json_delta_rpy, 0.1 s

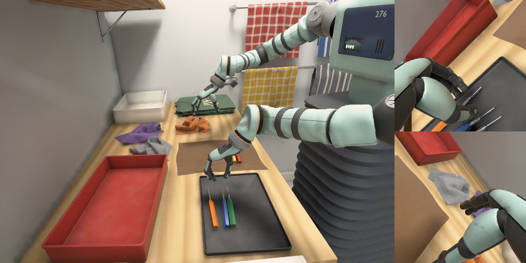R 488 -276 926, 0 0 -100, 100 0 0, 81, tips 13 -10 103, 18 89 104, 3 90 105. L 527 56 849, 0 0 -100, -99 12 0, 22, tips 13 -22 104, 18 -57 105, 3 -57 105. Base. Camera 678 592 1258, -15 -89 -43, -98 19 -5

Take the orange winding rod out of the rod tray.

{"left": {"position": {"x": 8.1, "y": 15.0, "z": -1.0}, "rotation": {"roll": 0.0, "pitch": 0.0, "yaw": 0.5}}}
